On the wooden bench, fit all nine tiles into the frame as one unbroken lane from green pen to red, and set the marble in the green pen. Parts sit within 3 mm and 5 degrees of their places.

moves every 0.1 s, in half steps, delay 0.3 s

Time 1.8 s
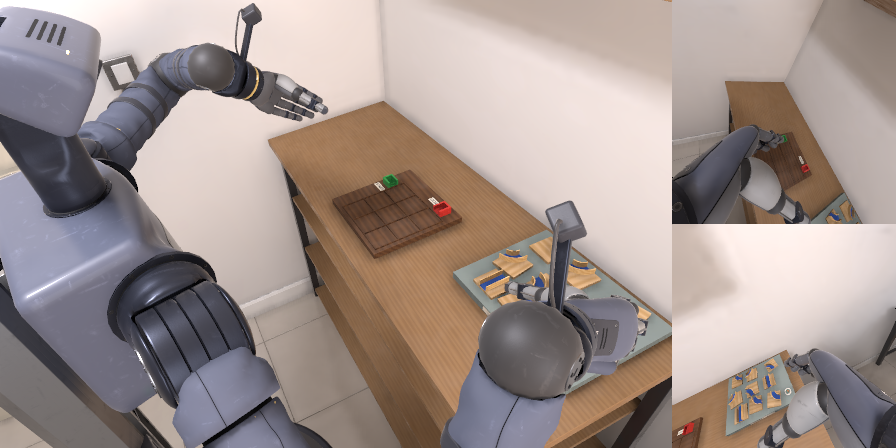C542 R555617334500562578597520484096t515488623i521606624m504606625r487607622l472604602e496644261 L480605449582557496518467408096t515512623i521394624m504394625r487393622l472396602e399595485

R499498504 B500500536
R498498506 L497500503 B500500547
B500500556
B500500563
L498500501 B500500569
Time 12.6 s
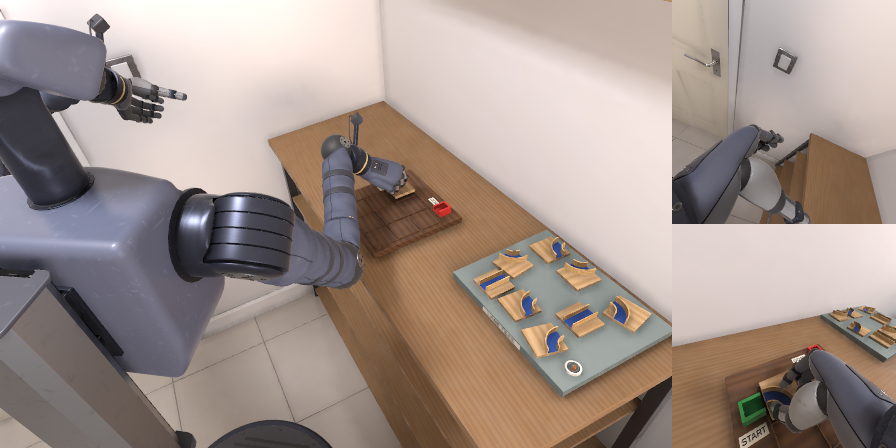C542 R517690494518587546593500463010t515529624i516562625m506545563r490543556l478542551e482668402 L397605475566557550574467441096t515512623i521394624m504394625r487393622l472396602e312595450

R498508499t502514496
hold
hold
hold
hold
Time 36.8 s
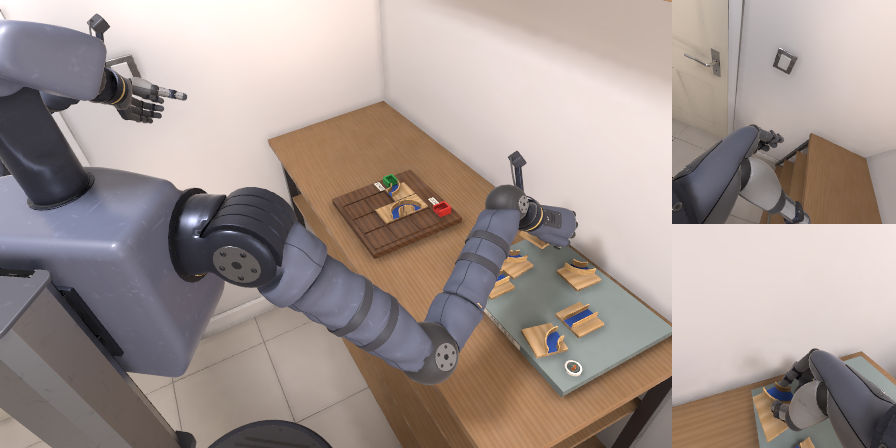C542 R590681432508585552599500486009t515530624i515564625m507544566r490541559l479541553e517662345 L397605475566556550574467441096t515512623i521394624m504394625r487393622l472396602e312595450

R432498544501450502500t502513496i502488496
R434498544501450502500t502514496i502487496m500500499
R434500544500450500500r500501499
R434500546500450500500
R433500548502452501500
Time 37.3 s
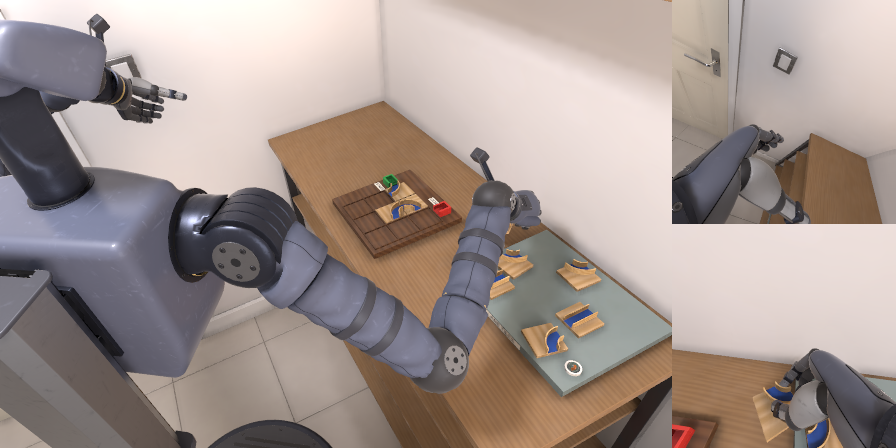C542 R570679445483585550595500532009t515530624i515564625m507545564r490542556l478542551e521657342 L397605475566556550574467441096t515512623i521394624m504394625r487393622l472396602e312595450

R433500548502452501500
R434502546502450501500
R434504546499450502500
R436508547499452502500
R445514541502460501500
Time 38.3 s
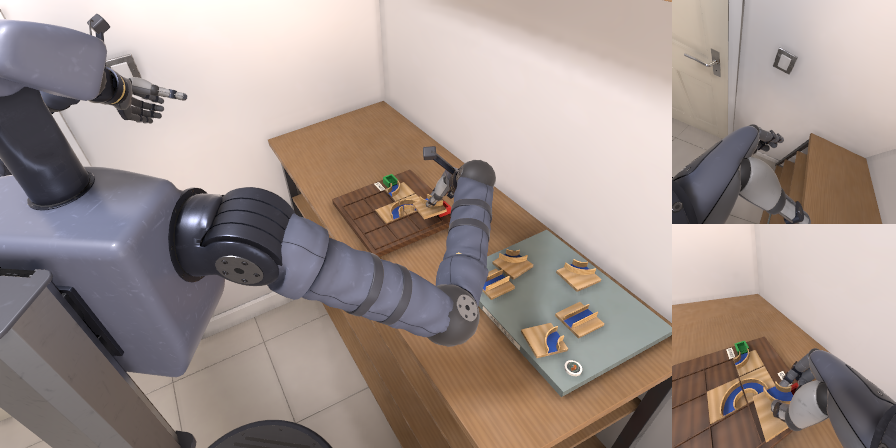C542 R536684467451585520538500593009t515530624i515563625m507545563r490543556l478542551e526654360 L397605475565557550574467441096t515512623i521394624m504394625r487393622l472396602e312595450

Rl501500501
Rm500500502r500499502
hold
hold
R500510500500504500500
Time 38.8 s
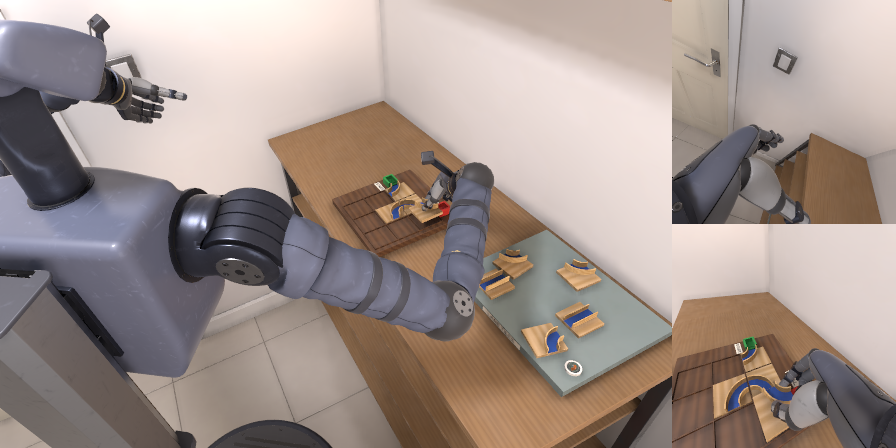C542 R535686467450585518535500594010t515530625i515564626m507545564r490542557l479542552e525654361 L397605475566556550574467441096t515512623i521394624m504394625r487393622l472396602e312595450

R499520502500508500500
R498522501
R498518499
R500514500
R500512500
R500508500
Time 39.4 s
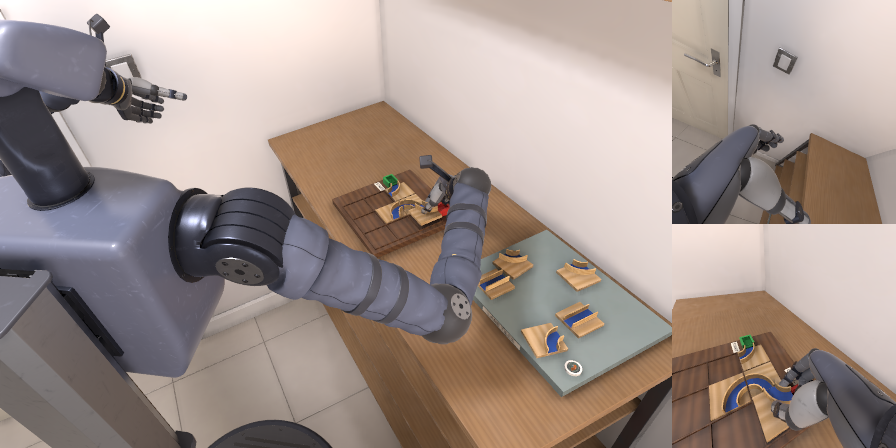C542 R535690468451585520538500592010t515530625i515564626m507545565r490542558l479542552e524656360 L397605475566557550574467441096t515512623i521394624m504394625r487393622l472396602e312595450

R500506500
R500504500
hold
hold
hold
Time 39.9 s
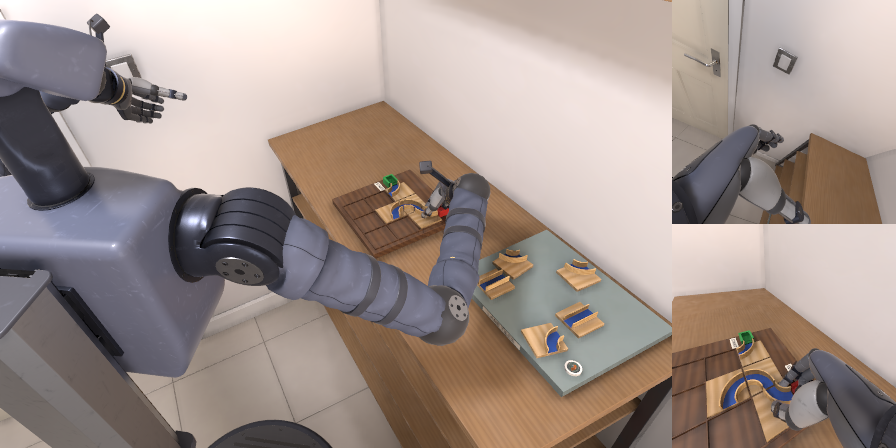C542 R535692468451585520538500592010t515530625i515564626m507545565r490542558l479542552e523657360 L397604475566556550574467441096t515512623i521394624m504394625r487393622l472396602e312595450

hold
R500500500t501503499i500497499
R500498500t500499500i500499500
R500496500t500498500i500501500
R501490498t500497500i500503500
R504470493501498498500t500497500i500504500
R511454482500496494500t500493500i500508500m500500502r500500502l500499501
R531452453501488480500t500493500i500507500m500499505r500499505l500498504
R550462420501480467500m499499507r500500504l500499503
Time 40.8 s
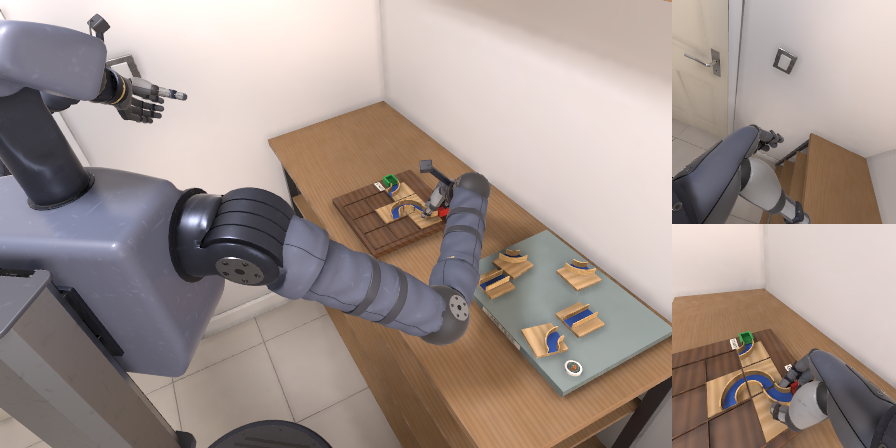C542 R535689467451585520538500593014t515527625i515567626m507545565r490542558l479542552e524656360 L398605475566557550574467441096t515512623i521394624m504394625r487393622l472396602e312595450

R561476405500478463500r500500503l500500503
R563488403500476463500m500500504r500500502l500500503
R563494403500476463500m500500502r500500502l500500502
R561498403500476463500m500500502r500500502l500500502
R561500403500476463500l500500501
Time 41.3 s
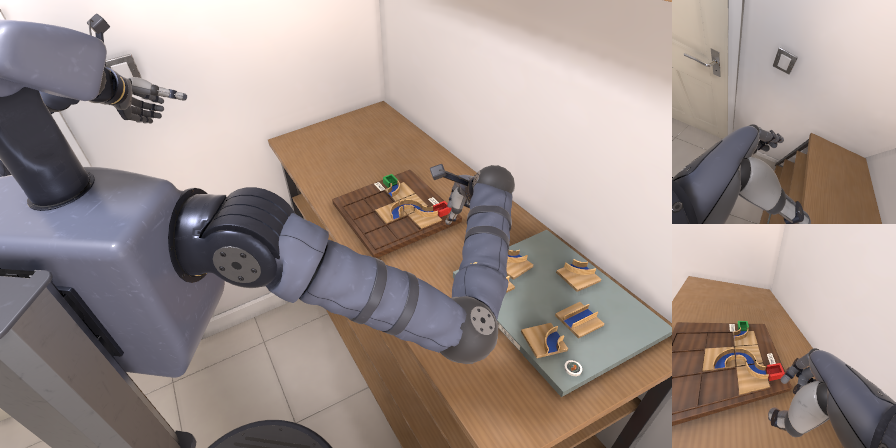C542 R549681446475596514520491598024t515520625i515574626m506544572r490541563l478540557e530645342 L398604475566556550574467441096t515512623i521394624m504394625r487393622l472396602e312595450

R564502401500476463500r500499501
R564502399500478461500r500499501
R564504399500478461500l501499501
R562504399498478462500
R562504399498478462500
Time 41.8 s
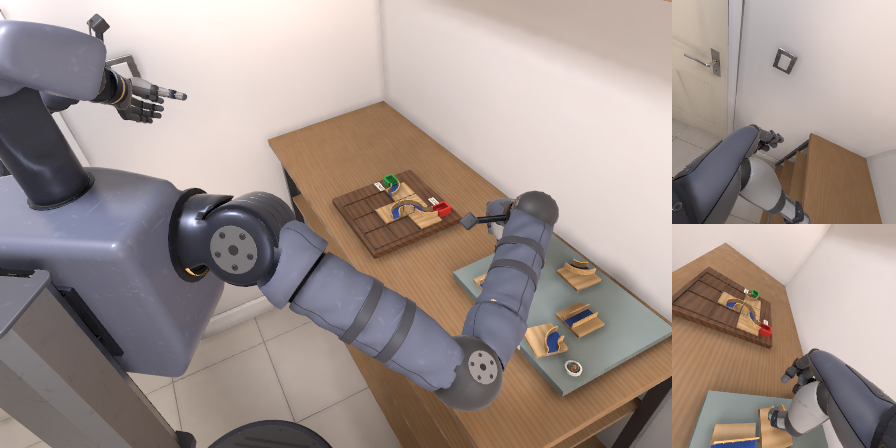C542 R568681419509599513494487599024t515520625i515574626m506544574r490541565l478540558e524645324 L397605475566556550574467441096t515512623i521394624m504394625r487393622l472396602e312595450

R564506399500476463500
R562508401500478463500
R554510415499482467500
R543514433499484473500
R528516458498488483500
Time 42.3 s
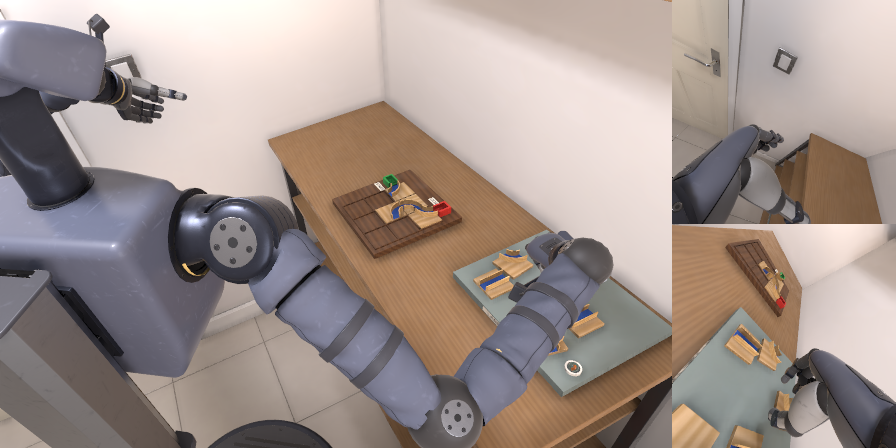C542 R587681392540590519469494595024t515520625i515574626m506544574r490540566l479539559e516647314 L397605475566556550574467441096t515512623i521394624m504394625r487393622l472396602e312595450

R514518477498494491500
hold
R501504498
hold
hold
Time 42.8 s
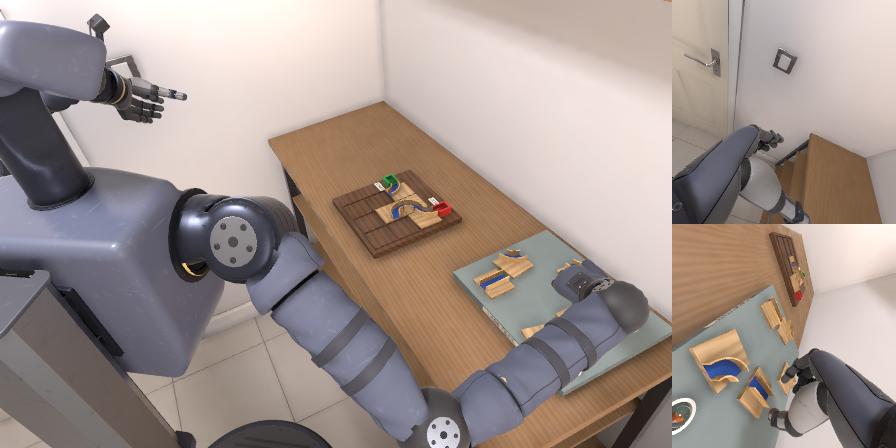C542 R594685381551583522460500592024t515520625i515574626m506544574r490540566l479539559e513649312 L398605475566557550574467441096t515512623i521394624m504394625r487393622l472396602e312595450

hold
R499514502t500506500i500494500
R499528504501500498500
R499530504i500494500
R499526502t500505500i500494500
R500516500t500504500i500494500
R500510500t500505500i500494500
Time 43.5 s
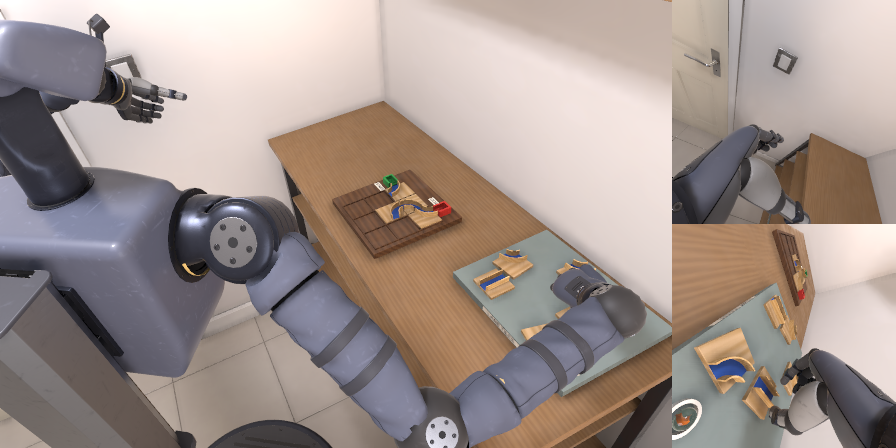C542 R594689381551583522460500592017t515525625i515570626m506544574r490540566l479539559e512651314 L397605475566556550574467441096t515512623i521394624m504394625r487393622l472396602e312595450

Rt500505500i500493500
Rt500502499i500496499
Rt501508498i501491497m500500498r500500499l500500499
Rt501514496i502486495m500500497r500500497l500500497
Rt501516495i502486495m500500497l501500497
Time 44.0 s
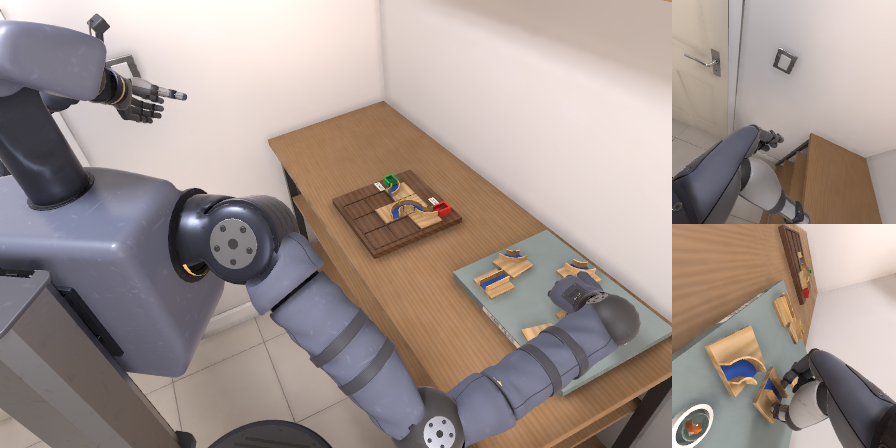C542 R594692382552583522460500592010t515529625i515563627m506544574r490540566l479539559e512652314 L397604475566556550574467441096t515512623i521394624m504394625r487393622l472396602e312595450

Rt502517495i503485495m500500497r500500497
Rm500500497r500500497l501501498
Rt501515496m500500497l500500498
R500496500t501515496i502485495m500500497r500500497l500500498
R498482499m500500497l500500498
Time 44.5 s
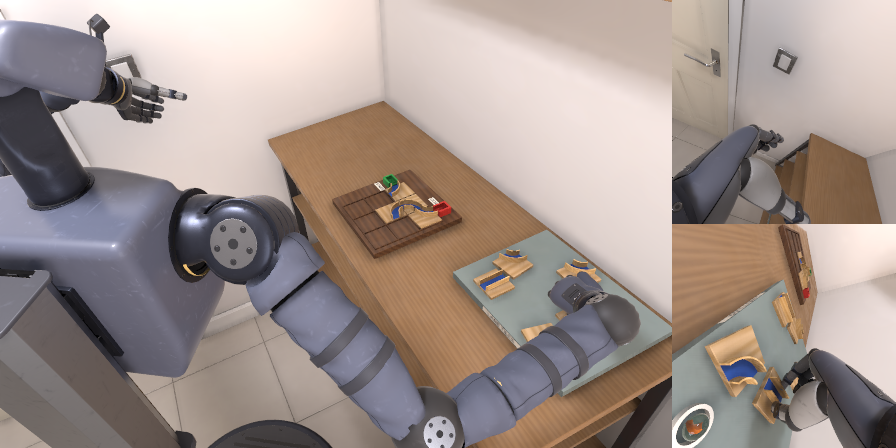C542 R594692382552583522460500592009t515529624i516562626m506544571r490540562l479539556e512652314 L397605475566556550574467441096t515512623i521394624m504394625r487393622l472396602e312595450

R495464505500498500500m500500497r500501497l500501498
R473450524500486500500
R449446544500472500500m500500497l500501498e510480492
R430458562500462500500t502516495r499501498e511484497
R416478573500458500500
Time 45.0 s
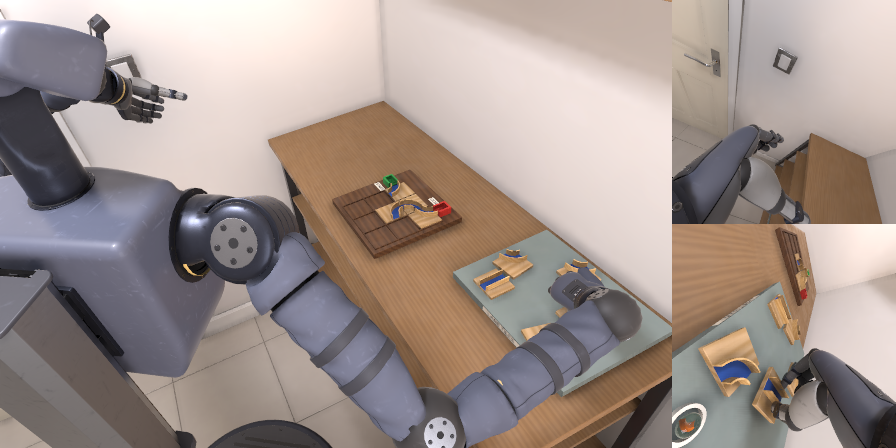C542 R593687383551583523458500591009t515529624i516562626m506544566r490541558l479540553e513650313 L398604475566557550574467441096t515512623i521394624m504394625r487393622l472396602e312595450

R411492577499458502500
R410496579499456502500t502515496m500501499r500502499l500501500
R411498577500456500500
R410498579502456501500e525494530
R410500579501456502500e531490537
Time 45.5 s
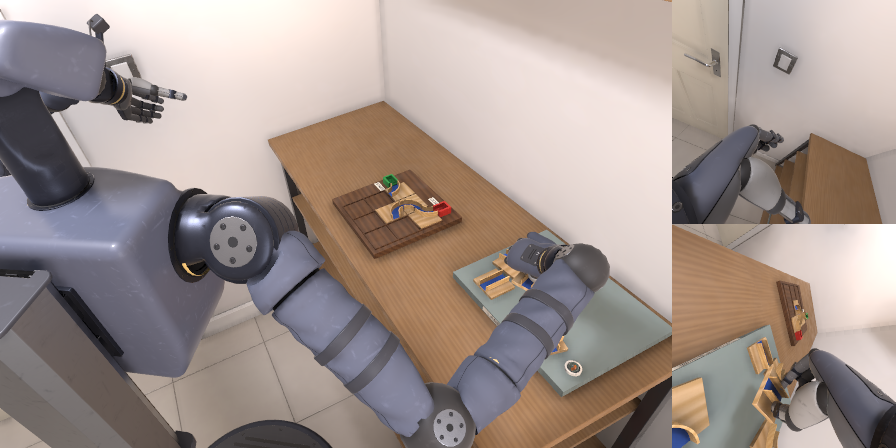C542 R571679402539583540428501570008t515530624i516562626m506544563r490542556l478541551e516648315 L397605475565557550574467441096t515512623i521394624m504394625r487393622l472396602e312595450

R412500580499458502500e535490547
R412498580500458500500e537488554
R412498580502456501500e537484562
R412498580502456501500
R412500580500456500500
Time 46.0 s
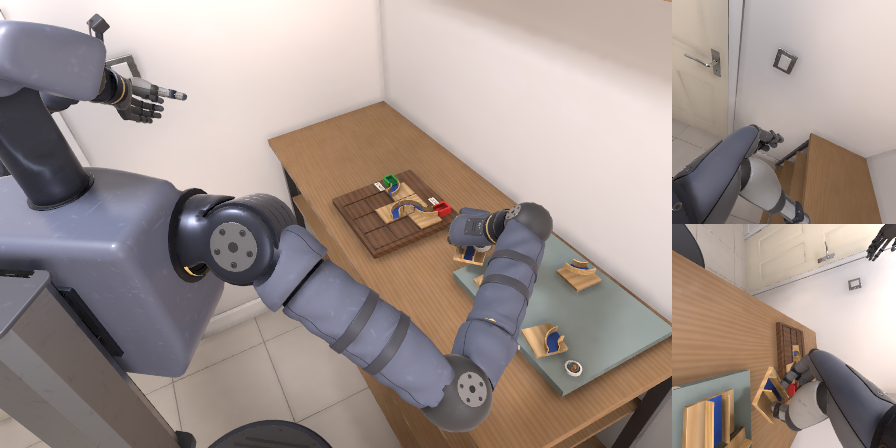C542 R545679424520583552406501535009t515529624i516562626m506545563r490543556l478542551e525645327 L397605475565557550574467441096t515512623i521394624m504394625r487393622l472396602e312595450

R412500582499458502500
R414498582501458502500
R412502582502456501500
R412506580502458501500
R426512569502464501500
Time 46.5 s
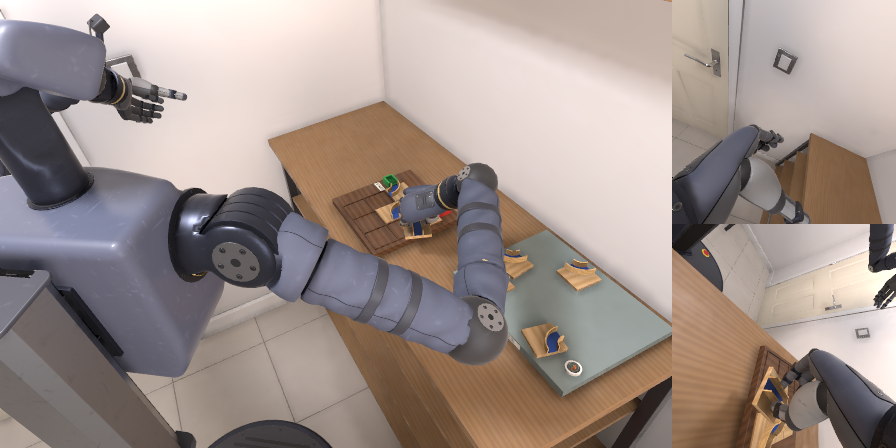C542 R520679447497584555400500494009t515529624i516562626m506545563r490543556l478542551e532644352 L397605475565557550574467441096t515512623i521394624m504394625r487393622l472396602e312595450

R442520555500472500500
R466526532500482500500
R486524513500490500500
R495514503
hold
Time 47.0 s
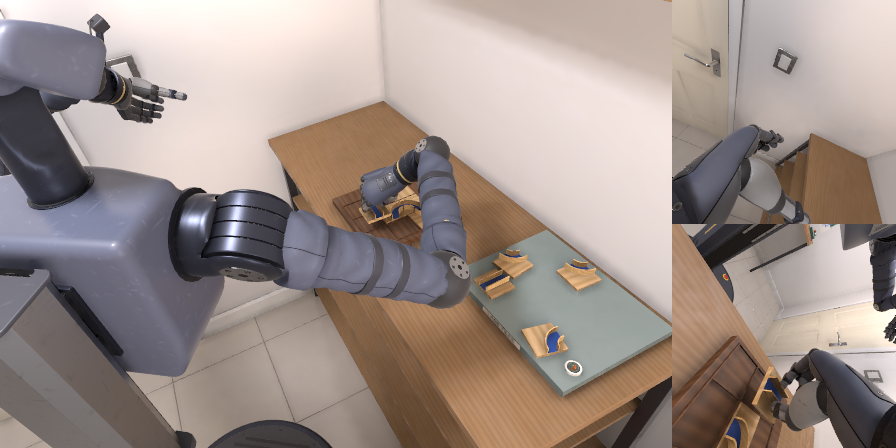C542 R499683465479583551408500461009t515529624i516562626m506545563r490543556l478542551e524651377 L397605475565557550574467441096t515512623i521394624m504394625r487393622l472396602e312595450

hold
hold
hold
hold
R501502498501500502500
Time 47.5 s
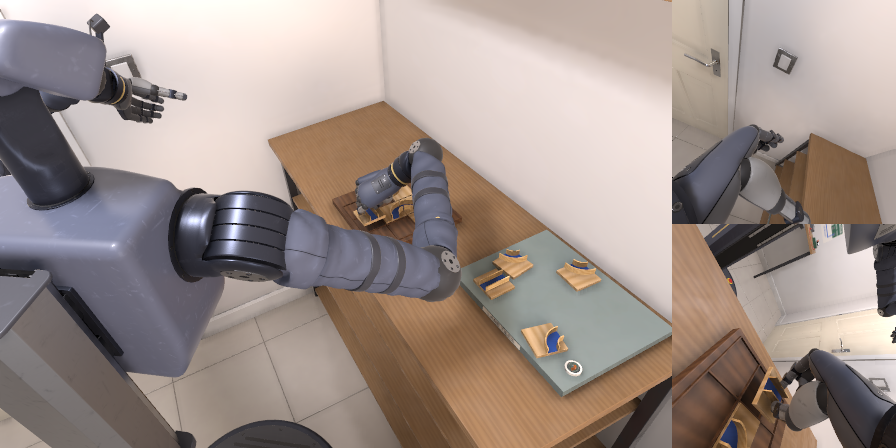C542 R498686466477583551409500459009t515529624i516562626m506545563r490543556l478542551e524652378 L397605475566556550574467441096t515512623i521394624m504394625r487393622l472396602e312595450

R498506499501502502500
R496512499501502502500
R498516499501502502500
R500518500
R500516500
R500514500
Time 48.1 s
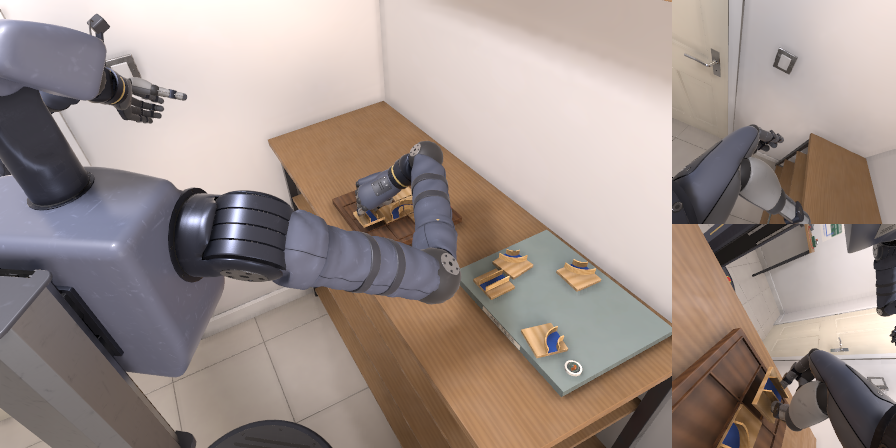C542 R498688466477582552408499460009t515529624i516562626m506545563r490543556l478542551e523653377 L397605475566556550574467441096t515512623i521394624m504394625r487393622l472396602e312595450

R500512500
R500508500
R500506500
hold
Rt503515495
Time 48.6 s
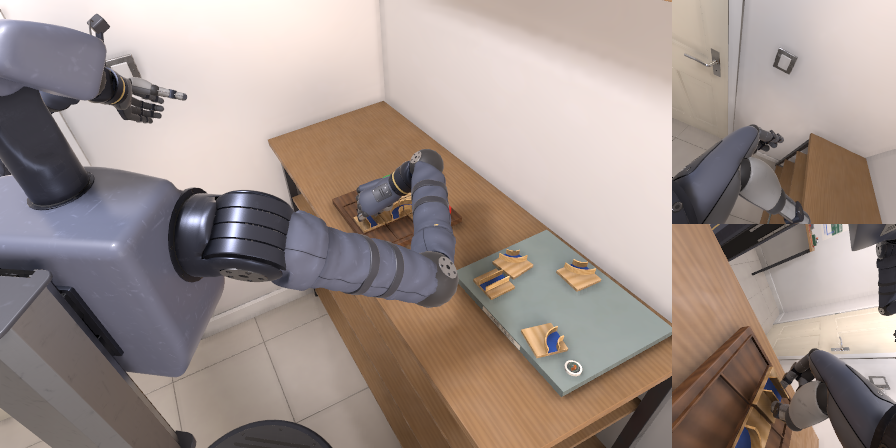C542 R498692466476582552408499460009t515529624i516562626m506545563r490543556l478542551e522654377 L397605475566556550574467441096t515512623i521394624m504394625r487393622l472396602e312595450

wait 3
Rt502508498i501493498
R500498500t500500501i500500501
R500496500t500499500i500501500
R501490498t500498500i500502500
R503472495500504500500t500497499i500503499
R512458487500510500500t500492499i500509499m500500502r500499502l500499501
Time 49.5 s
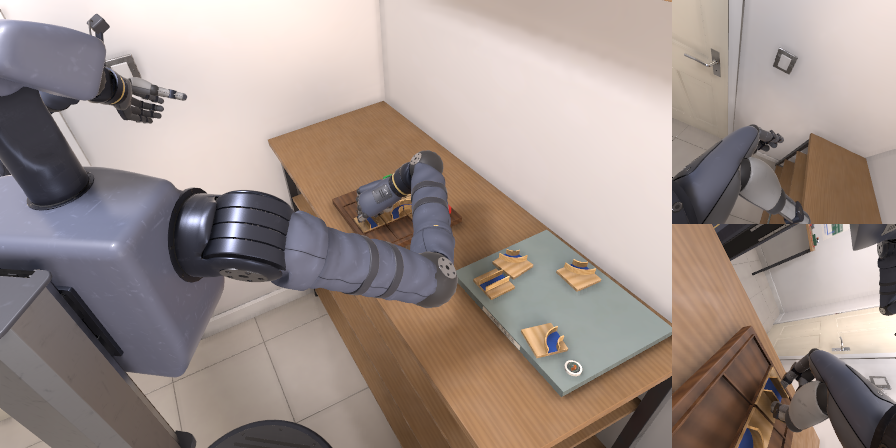C542 R498692466476582552408499460011t515528625i516563626m506545563r490543556l478542551e522654377 L397605475566556550574467441096t515512623i521394624m504394625r487393622l472396602e312595450

R534456466500526500500t500492500i499510500m500499507r500496504l501498505
R554464444498542501500t500495500i499507500m500498507r500499505l500499503
R563476434498550501500m500499507r500499503l501498503
R566488433500550500500m500500505r500501504l501498503
R567494435500550500500m500500504
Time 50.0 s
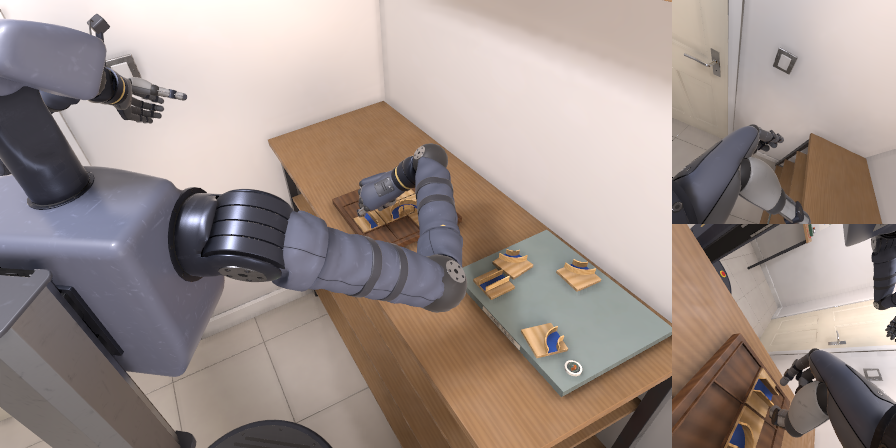C542 R503684461485583554403499474023t515520624i515573626m507544567r490541559l478540554e528650364 L397605475566556550574467441096t515512623i521394624m504394625r487393622l472396602e312595450

R567498435498550501500r500501503l500500502e496478398
R565502435498550501500r500500502l500500501e480494406
R567502435498550499500l500500501
R570502434498550499500r500499501l500500501
R570502434498550499500r500499501
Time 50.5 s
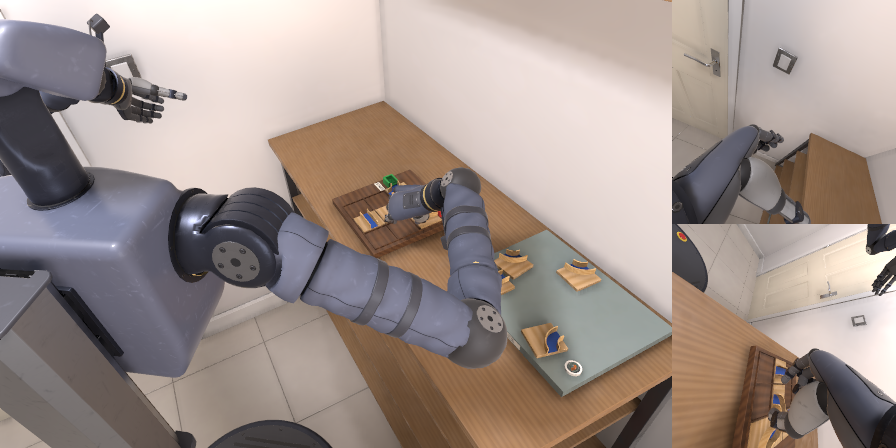C542 R523681442511583554403498522024t515519624i515574625m507543574r490542564l479539558e529643334 L397605475566556550574467441096t515512623i521394624m504394625r487393622l472396602e312595450

R570502434496552499500l500501501
R567502435496552499500
R567504437498550499500r500500501
R567506437498548499500
R560508446498544499500
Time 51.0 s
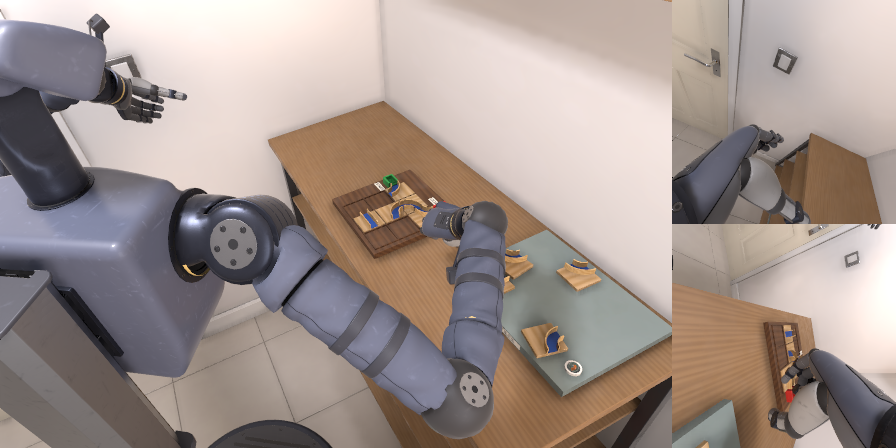C542 R543681423534584541425499566024t515519624i515574625m507543574r490540565l478539559e518646315 L397604475566556550574467441096t515512623i521394624m504394625r487393622l472396602e312595450

R547512457498536499500
R530516475498522499500
R514516487498510499500
R505512495498504499500
hold
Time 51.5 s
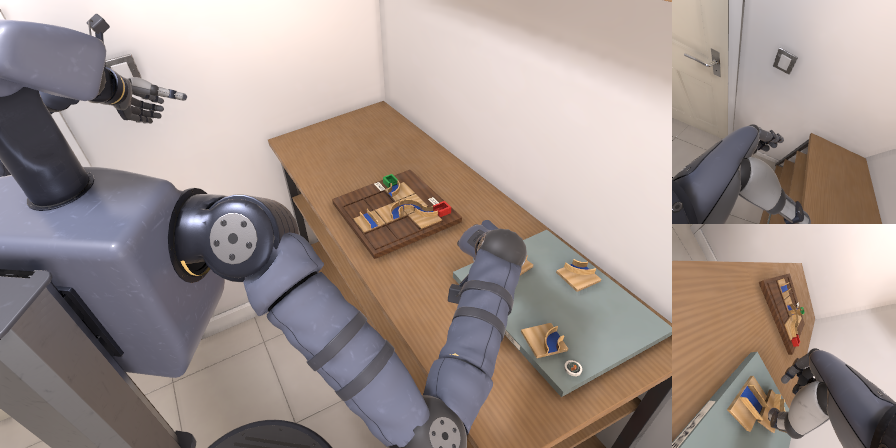C542 R559683408547585524456499590024t515519624i515574625m507543574r490540566l478539560e510648308 L397604475566556550574467441096t515512623i521394624m504394625r487393622l472396602e312595450

hold
hold
hold
R499514502t500504501i500495500
R499526504
R499530504t500504500i500495500
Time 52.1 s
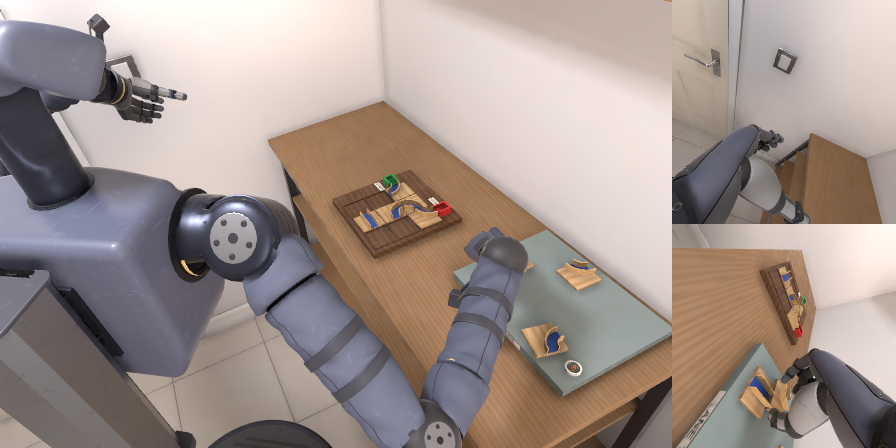C542 R560685407548585522458500591024t515519624i515574625m507543574r490540566l478539560e510649308 L397605475566556550574467441096t515512623i521394624m504394625r487393622l472396602e312595450

R499526502t500505500i500494500
R500518500t500505500i500494500
R498510499t500504500i500494500
Rt500505500i501494500
Rt500505500i501494500
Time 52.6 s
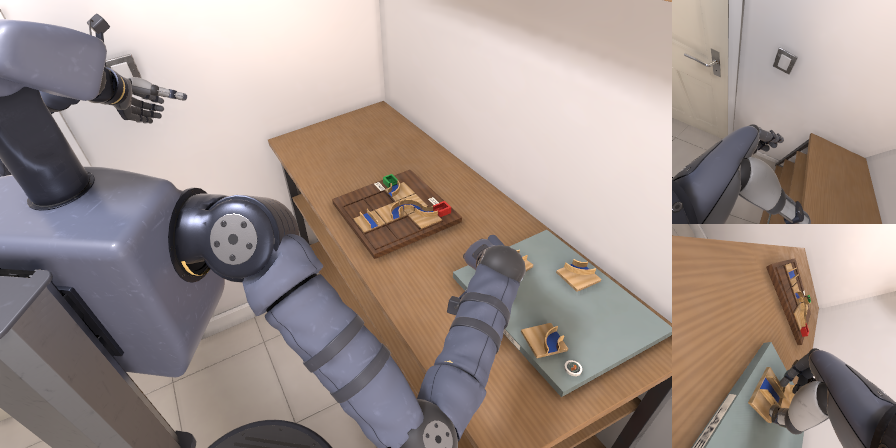C542 R560692408548585522458500591014t515526625i515566626m507543574r490540566l478539560e509651309 L398605475566557550574467441096t515512623i521394624m504394625r487393622l472396602e312595450

Rt500503499i500496499
Rt501508498i501491497m500500499r500500498l501500499
Rt501513496i502487495m500500497r500500497l501500497
Rt501515495i502486495
Rt501516495i502485495m500500497r500500497l501500497
Rm500500497r500500497
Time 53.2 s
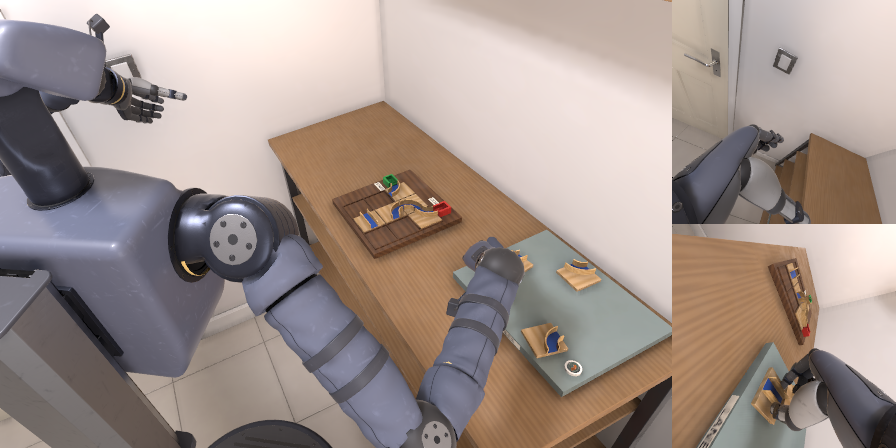C542 R560692408548585522458500591009t515528625i515562626m507543573r490540565l479539559e508651309 L397605475566556550574467441096t515512623i521394624m504394625r487393622l472396602e312595450

R500496500m500500497r500500497l500500498
R500482500m500500497r500500497l500500498
R497464505
R480450528m500500497r500501497l500501498
R463448554
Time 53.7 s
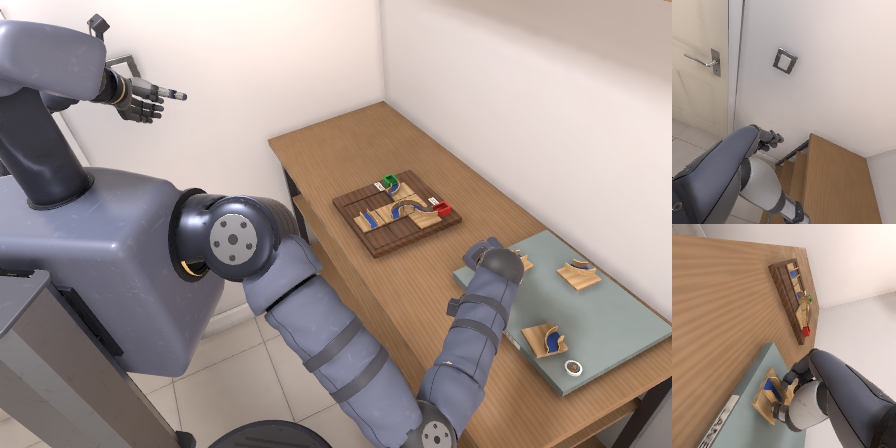C542 R560691408548585522458500591009t515529624i515562625m507544569r490540561l479539555e509650309 L397605475566556550574467441096t515512623i521394624m504394625r487393622l472396602e312595450

R446460577m500500497l500501498
R436476592r499501498
R432488598
R433496596m500501499r500501499l500501499
R433498596e525522585
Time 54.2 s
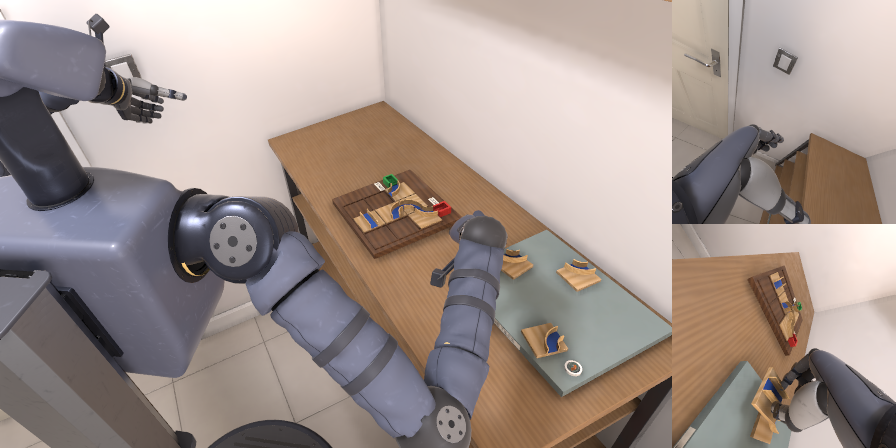C542 R551680421548585522458500591009t515529624i515562625m507544565r490541557l479541552e517649318 L397604475565556550574467441096t515512623i521394624m504394625r487393622l472396602e312595450

R430498597m500501499r500502499
R430500597
R430500597
R430500597e474542611
R430500597e460542611
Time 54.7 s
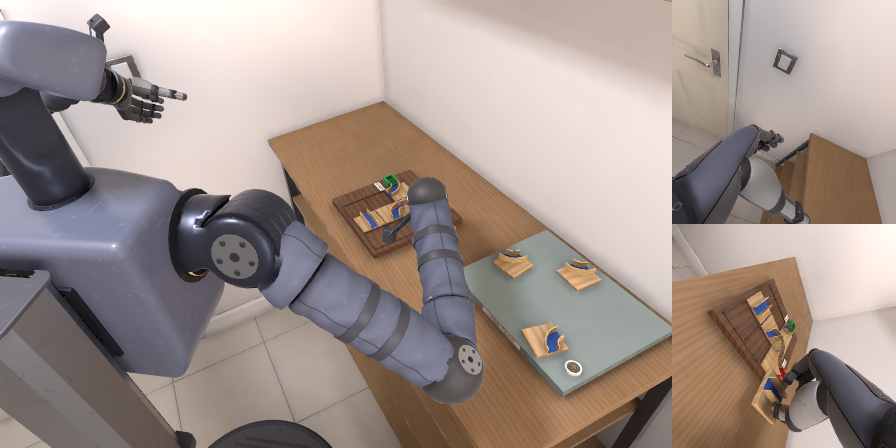C542 R532679448549585521459501591009t515529624i515562625m507545563r490543556l478542551e523655343 L398604475565557550574467441096t515512623i521394624m504394625r487393622l472396602e313595450

R428504597
R431508595
R441514581
R454520562
R474526536
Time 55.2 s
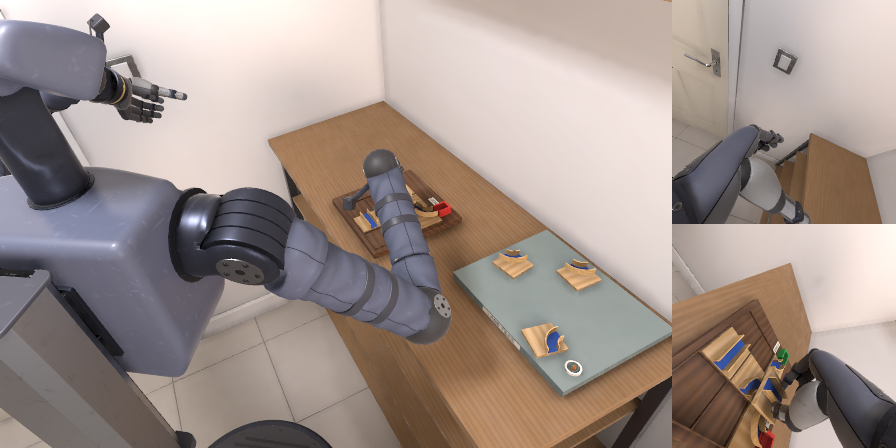C542 R513680475548585521459501591009t515529624i515562625m507545563r490543556l478542551e513664373 L397604475565557550574467441096t515512623i521394624m504394625r487393622l472396602e313595450

R488524513
R497514503
R500506500
hold
hold
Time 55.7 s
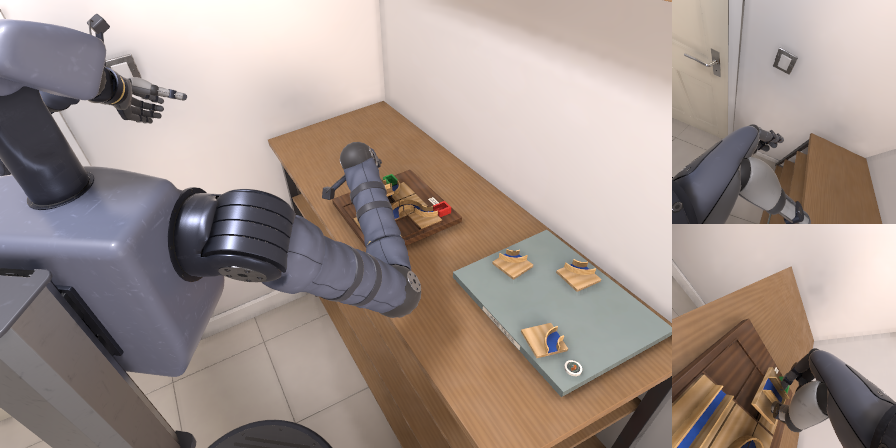C542 R505685487548585522459500591009t515529624i515562625m507545563r490543556l478542551e507666382 L397605475566556550574467441096t515512623i521394624m504394625r487393622l472396602e312595450

hold
hold
R501512498502500501500
R501522498504500501500
R500522500
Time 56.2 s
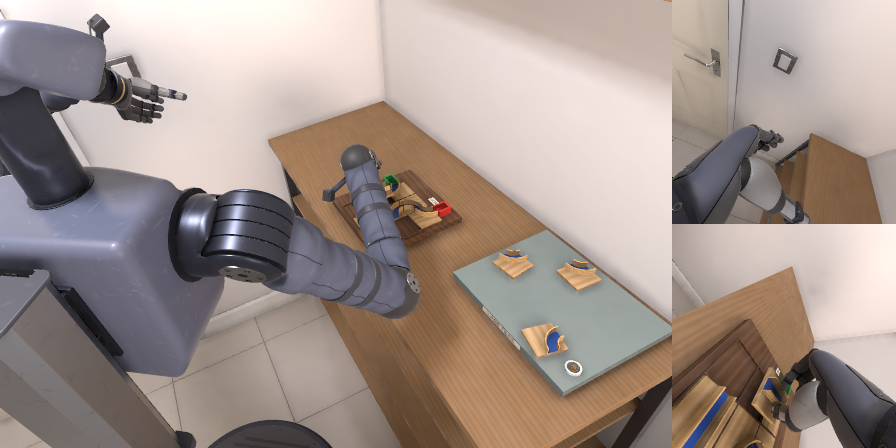C542 R505686487548585522459500591009t515529624i515562625m507545563r490543556l478542551e507666381 L397605475566556550574467441096t515512623i521394624m504394625r487393622l472396602e312595450

R500518500
R498516499
R500512500
R500508500
R501506498
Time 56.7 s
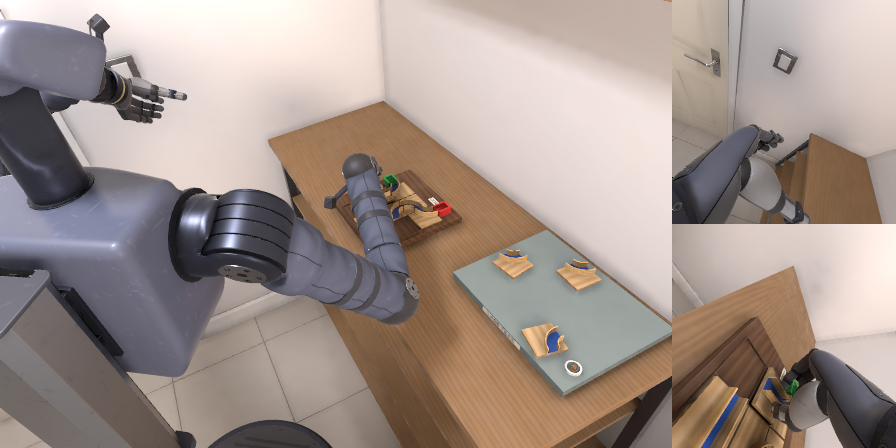C542 R505691487548585523459498591009t515529624i515562625m507545563r490543556l478542551e506668379 L397605475566556550574467441096t515512623i521394624m504394625r487393622l472396602e312595450

hold
Rt503515496
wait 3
R500500500
R500498500
hold
hold
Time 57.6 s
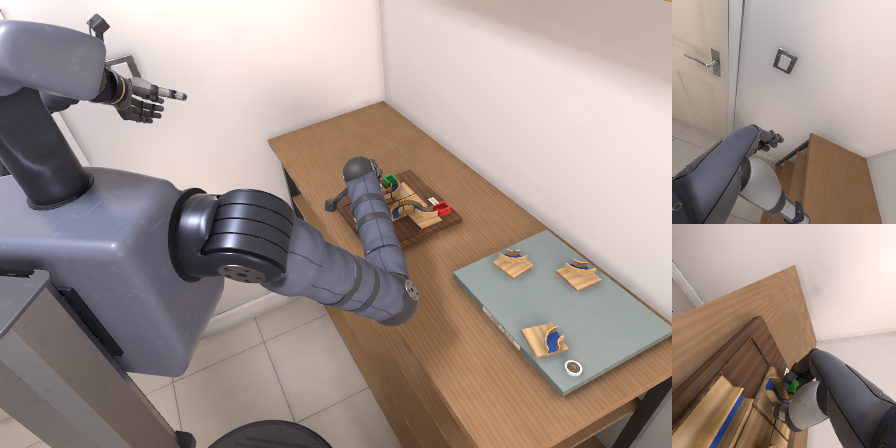C542 R505692487548585523459498591009t515529624i515562625m507545563r490543556l478542551e506668379 L397605475566556550574467441096t515512623i521394624m504394625r487393622l472396602e312595450

hold
R498502499
R500504500
hold
R499504498
hold
